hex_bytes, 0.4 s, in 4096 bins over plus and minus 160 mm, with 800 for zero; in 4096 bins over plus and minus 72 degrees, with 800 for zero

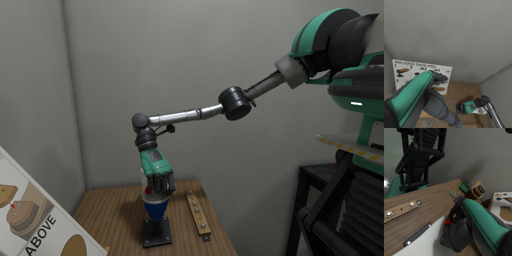R -82 327 501, 0 100 2, 62 1 -78, 12, tips 17 28 107, 17 66 108, 7 44 74, -10 40 66, -21 39 60. L -38 -151 229, -13 68 72, 85 -29 43, 96, tips 15 12 123, 21 -106 124, 4 -106 125, -13 -107 122, -28 -104 102. Base. Camera 494, 1 24 97, 100 -2 0

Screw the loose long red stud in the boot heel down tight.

8007F67FF8038078DBF4080182F8008097BA801800800800800800800800800800800800800800800800000800800800800800800800800800800800800800800800800800800
